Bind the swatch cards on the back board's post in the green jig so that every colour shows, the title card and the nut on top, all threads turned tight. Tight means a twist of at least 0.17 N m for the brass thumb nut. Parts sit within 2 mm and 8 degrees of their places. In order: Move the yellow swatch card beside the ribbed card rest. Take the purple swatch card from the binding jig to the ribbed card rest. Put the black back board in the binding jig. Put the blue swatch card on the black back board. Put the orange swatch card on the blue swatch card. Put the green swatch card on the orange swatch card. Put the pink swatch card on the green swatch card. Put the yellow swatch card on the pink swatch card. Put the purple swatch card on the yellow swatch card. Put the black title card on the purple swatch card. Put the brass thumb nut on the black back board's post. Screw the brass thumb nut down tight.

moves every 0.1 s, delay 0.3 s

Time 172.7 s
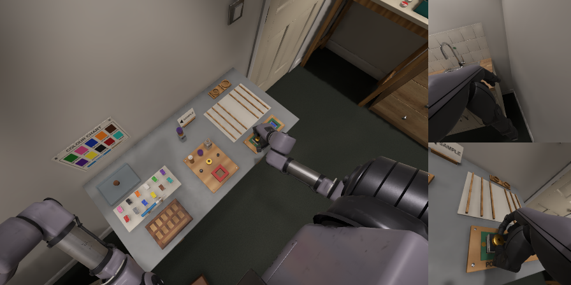C569 R552711340500600499484501599008t514529608i522561609m505543565r488541557l473538553e605636256 L368635230462591518561510579096t515512623i526395624m505394625r484394622l460398603e456641204

R499500499500553499500
R499500499499553499500
R499500500499553499500
R499500500499553499500
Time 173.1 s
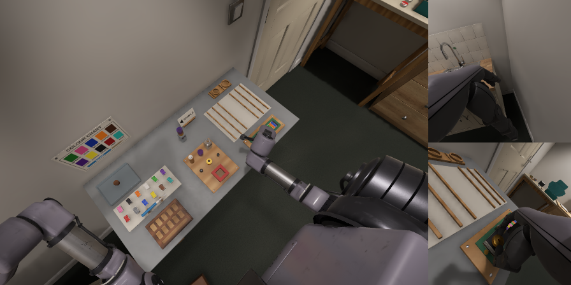C569 R553711340499600500555500583009t514529608i522560609m505544563r488543556l472539552e587645254 L367635230462591518561510579096t515512623i526395624m505394625r484394622l460398603e456641204

R499500500499546499500
R500500501499528499500
hold
R501500502
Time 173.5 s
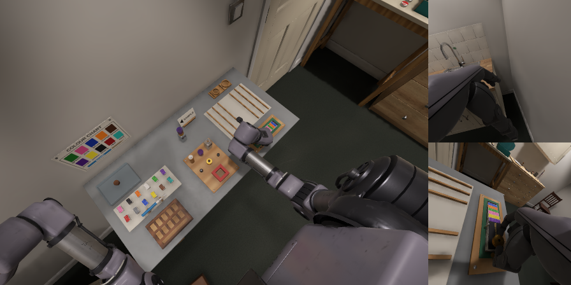C569 R552711339499600501597501523009t514528608i522560608m505545563r488543555l472540551e571648265 L367635230462591518561510579096t515512623i526395624m505394625r484394622l460398603e456641204

R501500502
hold
R500500501500500500500
hold
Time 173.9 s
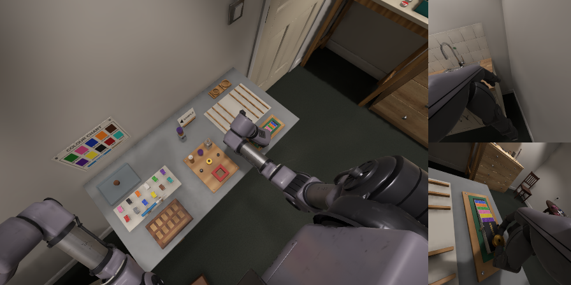C569 R552711339500600501600500499009t513528608i522560608m505545563r488543555l472540551e567648270 L368635230462591518561510579096t515512623i526395624m505394625r484394622l460398603e456641204

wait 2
R500500500500500500500
hold
Rt505512495i499491496
R500500501
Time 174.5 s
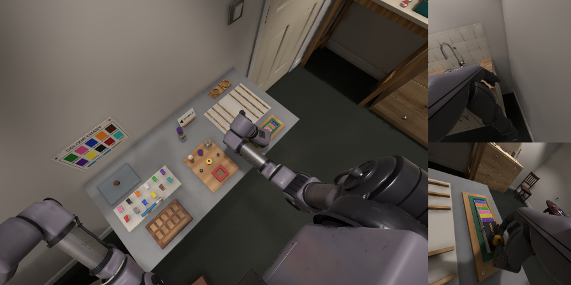C569 R552711339500600501600500499009t513528608i522560608m505545563r488543555l472540551e567648269 L367635230462591518561510579096t515512623i526395624m505394625r484394622l460398603e456641204

R500500500500500500500
hold
hold
hold
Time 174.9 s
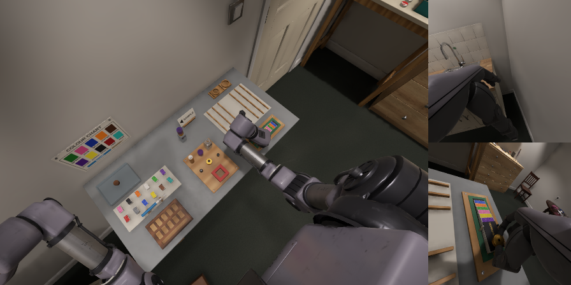C569 R552711338500600502600500499009t514528608i522560609m505545563r488543555l472540551e567648269 L367635230462591518561510579096t515512623i526395624m505394625r484394622l460398603e456641204

R500500501t504511496
R501500502499499500500t502505498i500495498
R501500503498498500500t499500500i500499500
R501500503498497500500t500499500i500501500
R501500502499497500500
R501500501500496500500t501499500i500501500
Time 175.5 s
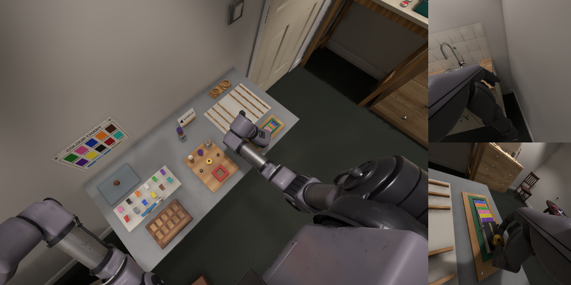C569 R552711338500600501600500499010t515528608i522561609m505545563r488543555l472540551e567648269 L367635230462591518561510579096t515512623i526395624m505394625r484394622l460398603e456641204

R501500501500495500500t501498500i500501500
R501499501500490500500t502495500i501506500m500500501r500499501l500500501
R501499501500483500500t502494500i501507500m500499505r500499505l500499504
R501499501500466500500m500498507r500497506l500499504
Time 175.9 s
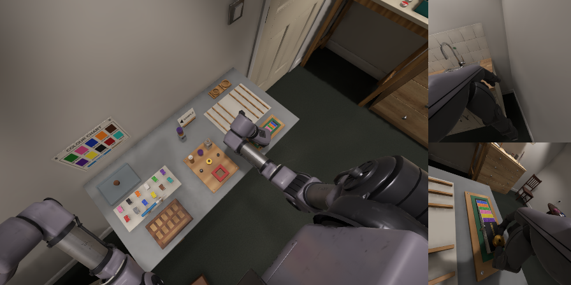C569 R552711339500600500600500503012t513527608i522562609m505545563r488543555l472540551e568648269 L367635230462591518561510579096t515512623i526395624m505394625r484394622l460398603e456641204

R501499501500450500500t501500500i500502500m500498508r500498507l500499505
R502500500500442500500t500503500m500500506r500499505l500499504
R501500501501441501500m500500504r500500504l500499503
R501499502501439501500l500499502
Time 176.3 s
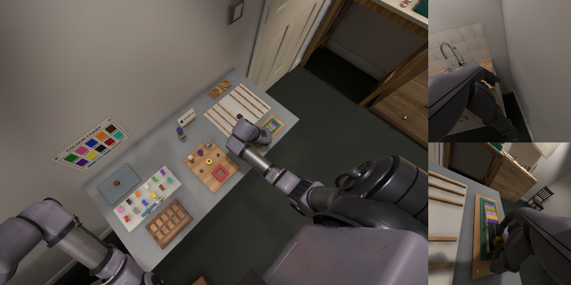C569 R552710340500600500595500530021t515520608i523569609m505544567r488541560l473539554e572648264 L367634230462591518561510579096t515512623i526395624m505394625r484394622l460398603e456641204

R500499502500440501500
R499500502500439501500
R499500502500441501500
R499499501500444501500
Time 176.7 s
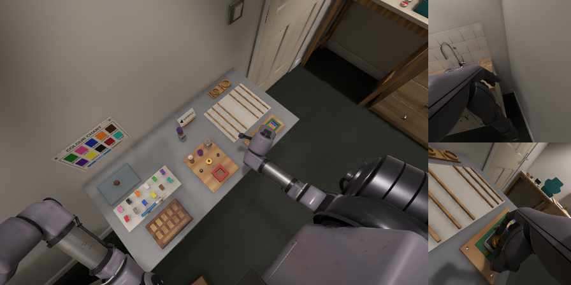C569 R553710340501600500542500591018t515523608i523570609m505543574r489540565l473538559e590644253 L367635230462591518561510579096t515512623i526395624m505394625r484394622l460398603e456641204

R499499501500447501500
R498499501500451502500
R498499501500453502500
R499499501499454501500
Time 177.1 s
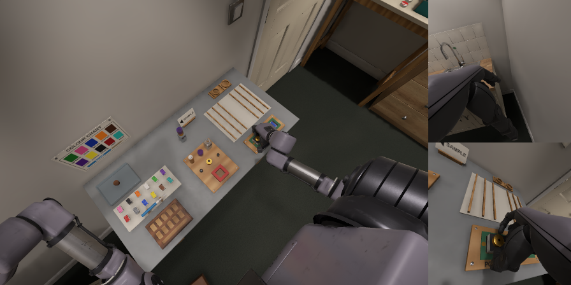C569 R552710341502600500461501592018t515523608i523570609m505543574r489540566l473537559e609633259 L368635230462591518561510579096t515512623i526395624m505394625r484394622l460398603e456641204

R499499501499454500500
R498499500499454500500
R497498500499461501500
R497498500499476502500
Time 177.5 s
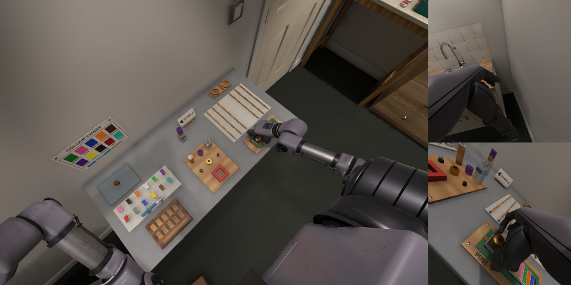C569 R552710341501600501412501548018t515523608i523570609m505543574r489540566l473537559e618624275 L368635230462591518561510579096t515512623i526395624m505394625r484394622l460398603e456641204

hold
hold
hold
R500501500499501500500t500502500i500497500
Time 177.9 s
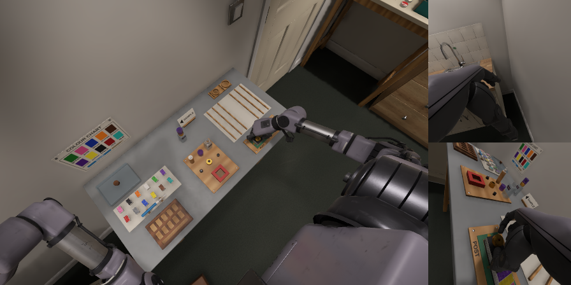C569 R551710341500600501400500499018t515523608i523570609m505543574r489540566l473537559e616620287 L367635230462591518561510579096t515512623i526395624m505394625r484394622l460398603e456641204

R500502500500502500500t500504500i499495500
R500501500500503500500
R501500500500503499500t500503500i499495500
R501500500500504499500i499495500
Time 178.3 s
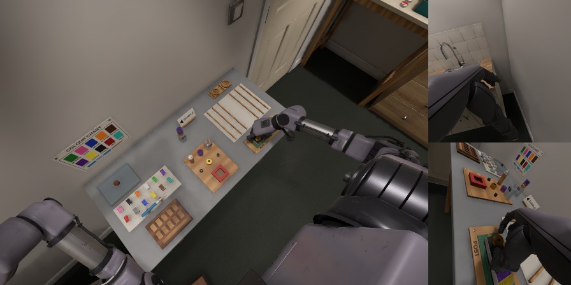C569 R551710341500600500400500498017t515524608i523569609m505543574r489540566l473537559e616620288 L368635230462591518561510579096t515512623i526395624m505394625r484394622l460398603e456641204

R500500500500506500500t500502500i500500499
R500500500500510500500t500500499i500498498
R501501500500516500500t501505498i500494497m500500498r500500498l500501498
R501502500500527500500t501509496i499489495m500500497r500500497l500500497
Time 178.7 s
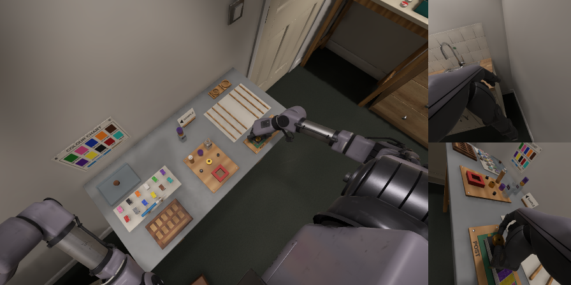C569 R551710341500600500400500502011t515527608i522564610m505543574r489540566l473537559e616620287 L367635230462591518561510579096t515512623i526395624m505394625r484394622l460398603e456641204

R502501500500538500500m500500497r500500497
R502500499500543500500t502511497i499489496m500500497r500500497l500500498
R502500499501544500500m500500497r500500497l500500498
R501501499501545500500m500500497r500500497l500500498
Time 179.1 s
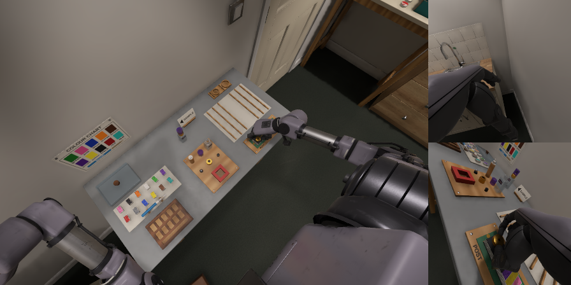C569 R551711341501600500403501525009t515528608i522562609m505543572r489540564l473538557e618621282 L367635230462591518561510579096t515512623i526395624m505394625r484394622l460398603e456641204

R501501499501549500500t502511496i499489495m500500497r500501497l500500498
R501501499501551499500
R501502499500553499500m500500497r500501497l500501498
R501501499500553499500
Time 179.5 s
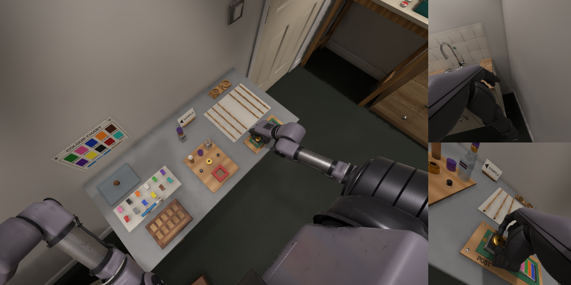C569 R552710341500600499435500576009t514529608i522562609m505543568r489540560l473538555e615629265 L368635230462591518561510579096t515512623i526395624m505394625r484394622l460398603e456641204

R501501499500553499500
R501501498500554499500m500501498r500501499l500501499
R501501499500553499500
R500501499500553499500
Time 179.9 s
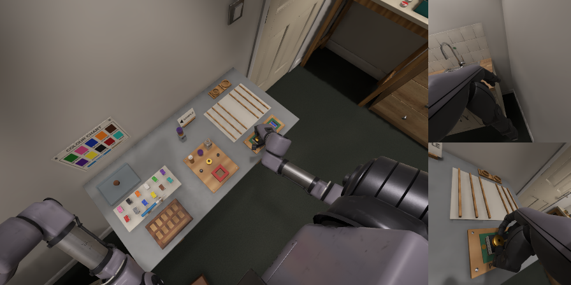C569 R552710340499600499502501600009t514528608i522561609m505543565r488542557l473538552e601639254 L368635230462591518561510579096t515512623i526395624m505394625r484394622l460398603e456641204

R499501499499553499500
R499501499499553499500
R499501499499554499500t505512495m500501500l500501499
R499501500499546500500
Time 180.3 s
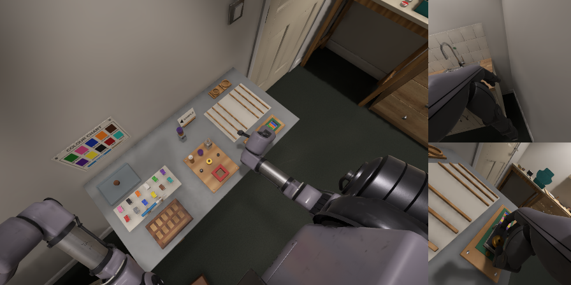C569 R553710340499600501570500571010t513528608i522561609m505544563r488542556l472539552e582646256 L367634230462591518561510579096t515512623i526395624m505394625r484394622l460398603e456641204

R499501501498528500500
R500500501498510500500
hold
hold
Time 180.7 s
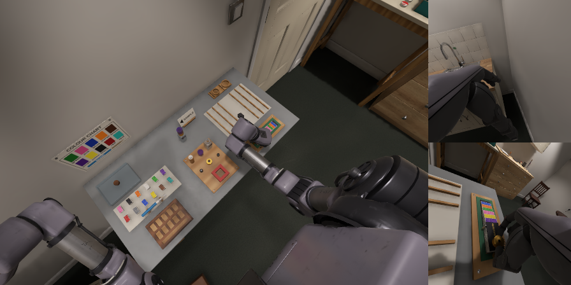C569 R552710339500600502600500508010t513528608i522561609m505545563r488543556l472540551e569648267 L367635230462591518561510579096t515512623i526395624m505394625r484394622l460398603e456641204

R500501502499499500500t503508497i500494497
R501501502499498500500t501502499i500498499
R501500502500497500500t500499500i500501500
R501500501500497500500
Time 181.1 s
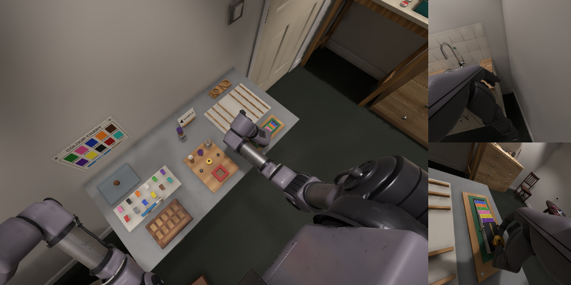C569 R552710339500600501600500499010t514528608i522561609m505545563r488543556l472540551e567648270 L367635230462591518561510579096t515512623i526395624m505394625r484394622l460398603e456641204

R501501501499496500500t500499500i500501500
R501500501499495500500t501499500i500501500
R501499501499490500500t501496500i501504500
R501499500499482500500t502494500i501507500m500499504r500499504l500499503
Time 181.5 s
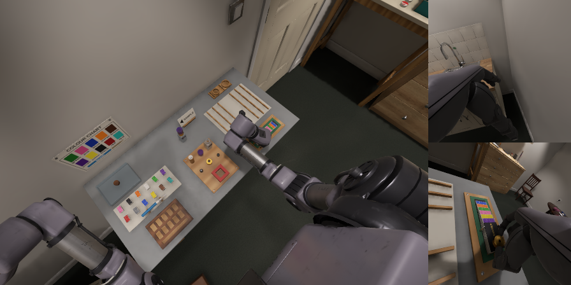C569 R552710339500600501600500502012t513526608i522562609m505545563r488543556l472540551e568648269 L367635230462591518561510579096t515512623i526395624m505394625r484394622l460398603e456641204

R501499501500466500500t502495500m500498507r500498506l500499504
R501499501500451500500t501499500m500498507r500498507l500499504
R501500500500442500500t501502500m500500506r500499505l500499505
R501500501500440501500t500503500m500500504r500500504
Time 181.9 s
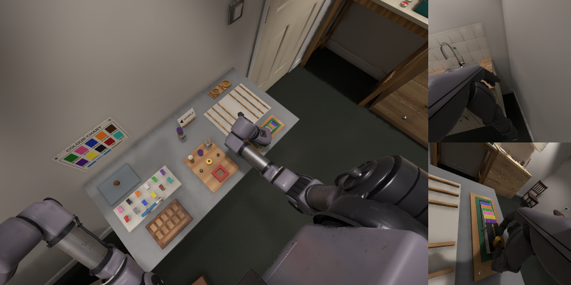C569 R552710339500600500599500517018t514522608i523566609m505545564r488542557l472540551e570648267 L368635230462591518561510579096t515512623i526395624m505394625r484394622l460398603e456641204

R500499502500439501500m500500503l500499503
R500499502501438501500l500499502
R499500502501439501500
R499500501500441501500
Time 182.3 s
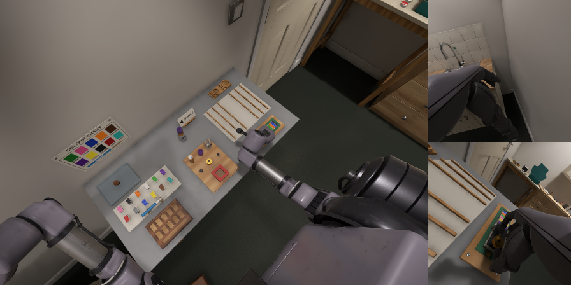C569 R552710340501600499561500579019t515522608i523569609m505543572r489540564l473538557e584646255 L367635230462591518561510579096t515512623i526395624m505394625r484394622l460398603e456641204

R499499502500444501500
R499499502500446501500
R499499501500450501500
R498499501499454501500
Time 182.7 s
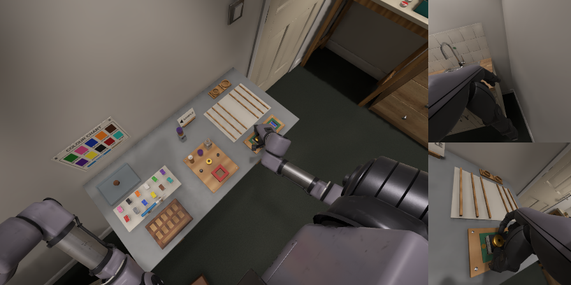C569 R552710340501600500481501598018t515523608i523569609m505543574r489540565l473537559e605636256 L367635230462591518561510579096t515512623i526395624m505394625r484394622l460398603e456641204

R499500501499455501500
R498499501499454501500
R498499500499454501500
R497498500499459501500
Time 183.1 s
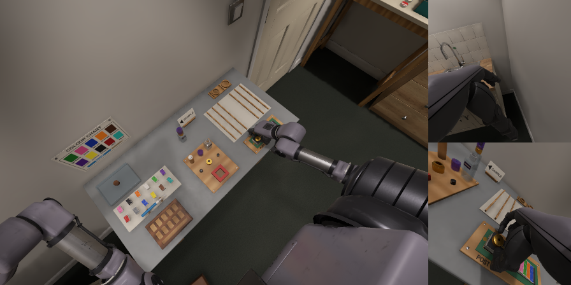C569 R552710341501600500422501562018t515523608i523569609m505543574r489540565l473537559e617626270 L368635230462591518561510579096t515512623i526395624m505394625r484394622l460398603e456641204

R497497500499476501500
hold
R500500499
hold
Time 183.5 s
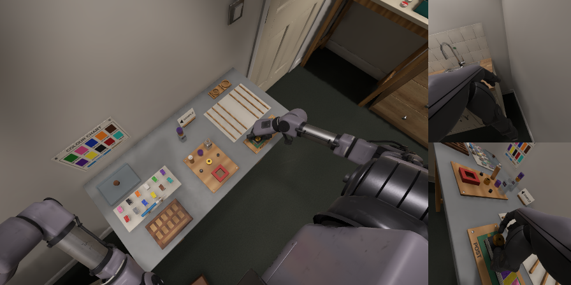C569 R551710341501600501400501505018t515523608i523569609m505543574r489540565l473537559e617620286 L367635230462591518561510579096t515512623i526395624m505394625r484394622l460398603e456641204

Rt500502500i500498500
R500502500500501500500t500504500i499495500
R500503500500503500500
R500502500500503500500t500503500i499495500
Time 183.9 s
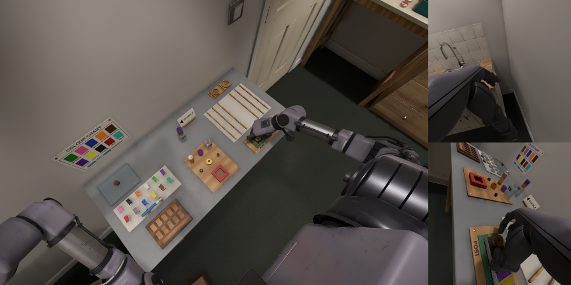C569 R551710341500600500400500497018t515523608i523569609m505543574r489540565l473537559e616620288 L368635230462591518561510579096t515512623i526395624m505394625r484394622l460398603e456641204

R501501500500503500500i499495500
R501500500500504500500t500502500i500501500
R501500500500507500500t500499499i500499499
R501500500500512500500t501503498i500494497m500500499r500500499l500500499
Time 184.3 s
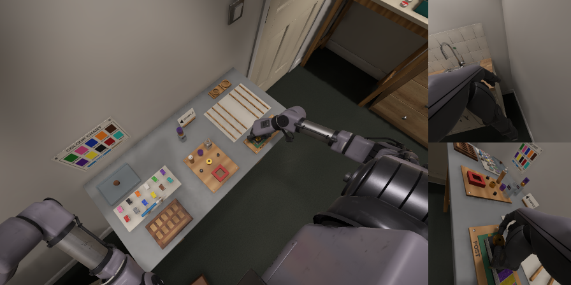C569 R551711341500600500400500501011t515527608i522564610m505543574r489540565l473537559e616621287 L367635230462591518561510579096t515512623i526395624m505394625r484394622l460398603e456641204

R500501500500519500500t501508497i499489496m500500497r500500497l500500497
R502501500500530500500t501510497i499489495
R502501500500539500500t501511496i499489495m500500497r500500497l500500497
R502500500500543500500i499489495m500500497r500500497l500500498
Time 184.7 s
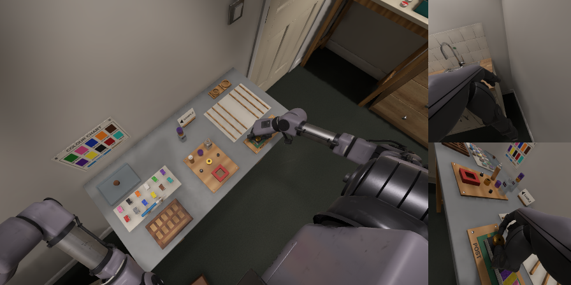C569 R551711341500600500401500510011t515528608i522563609m505543574r489540565l473537559e617621285 L367635230462591518561510579096t515512623i526395624m505394625r484394622l460398603e456641204

R502500500500544500500m500500497l500500498
R502500500501546500500m500500497r500500497l500500498
R502501500501549500500
R501501500501552500500t503510496m500500497r500501497l500501498
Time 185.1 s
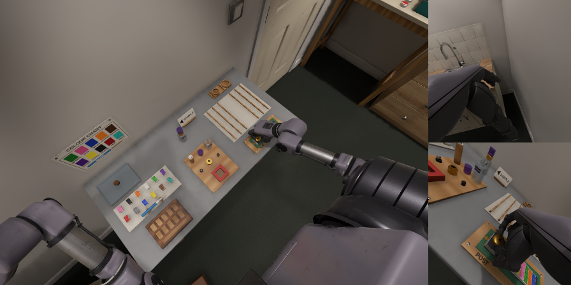C569 R552711341500600499422501563008t514529608i522562609m505543569r489541561l473537555e617625272 L367635230462591518561510579096t515512623i526395624m505394625r484394622l460398603e456641204

R501500500501553499500
R501500500501554499500
R501500499501554499500t503511496m500501498r500501499l500501499
R501500499500552499500
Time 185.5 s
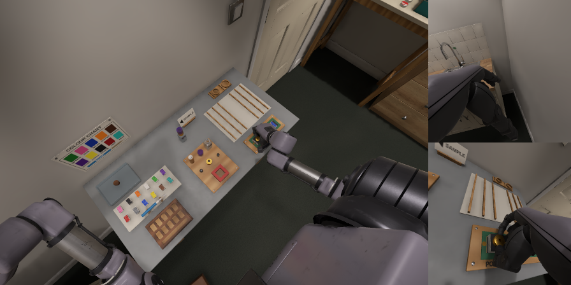C569 R552711340499600499480501598009t514529608i522561609m505543565r488541557l473538553e608634258 L368635230462591518561510579096t515512623i526395624m505394625r484394622l460398603e456641204

R500500499500553499500
R500500500500553499500m500501499r500501499l500501499
R500500500499554499500
R499500500499553500500
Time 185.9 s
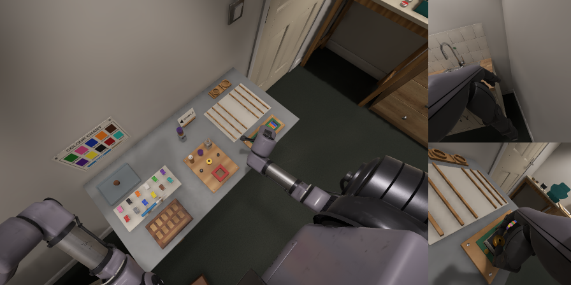C569 R553711340499600500552500586009t514528608i522561609m505544563r488542556l472539552e590644253 L367635230462591518561510579096t515512623i526395624m505394625r484394622l460398603e456641204

R499500500499553500500
R500500500499541499500
R500500501498523499500
R501500501
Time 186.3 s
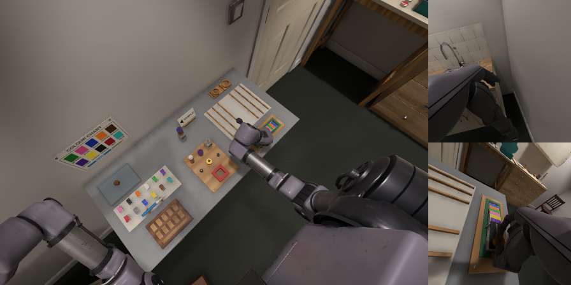C569 R552711339499600501596501528010t514528608i522561609m505545563r488543555l472540551e573648262 L367635230462591518561510579096t515512623i526395624m505394625r484394622l460398603e456641204

R501500501499501500500
hold
Rt502506498i499495498
R501500501500498500500t500499500i500499500
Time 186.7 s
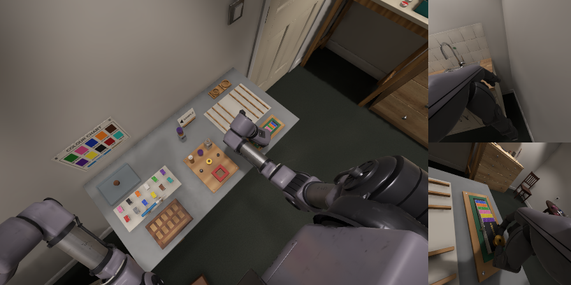C569 R552711339500600500600500499010t514528608i522561609m505545563r488543555l472540551e567648270 L367635230462591518561510579096t515512623i526395624m505394625r484394622l460398603e456641204

R501500501500497500500i500501500
R501500501500497500500t500499500
R501500501500497500500i500501500
R501500500500496500500t500499500i500501500
R501500500499493500500t501495501i501505500m500500501r500500501
